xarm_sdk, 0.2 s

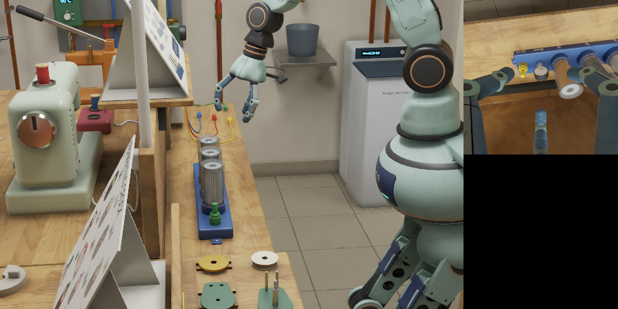R 436 -129 170, 30 5 -95, 56 80 22, 79, tips 0 -48 147, 41 24 147, -41 24 147. Base. Camera 603 1614 747, -8 -93 -37, -100 9 -2
arm.set_servo_cartesian([435.8, -129.2, 169.8, 167.1, 12.2, 142.4])
arm.set_gripper_position(475)
arm.move_thumb(0.0, -47.9, 146.5)
arm.move_index(41.4, 23.8, 146.6)
arm.move_middle(-41.1, 23.8, 146.8)
base.move(0.0, 0.0, 0.0)

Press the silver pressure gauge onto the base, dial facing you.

arm.set_servo_cartesian([420.8, -125.2, 188.7, 171.0, 21.7, 148.3])
arm.move_thumb(0.0, -48.0, 146.5)
arm.move_index(41.0, 23.8, 146.7)
arm.move_middle(-40.7, 24.0, 146.7)
base.move(-0.1, 0.1, 0.0)
